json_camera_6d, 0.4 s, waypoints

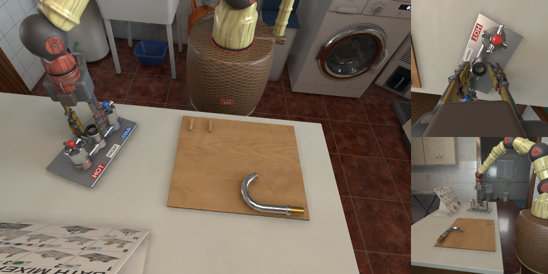R -328 -32 716, -5 59 80, -99 6 -10, 47. Camera 686, 5 -60 -80
{"arm": {"position": [-0.328, -0.032, 0.716], "rotation": [0.107, 0.803, -0.587, -0.993, 0.058, -0.102], "gripper": 0.047}}

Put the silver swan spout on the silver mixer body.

{"arm": {"position": [-0.297, -0.041, 0.687], "rotation": [0.109, 0.803, -0.585, -0.993, 0.060, -0.101], "gripper": 0.037}}
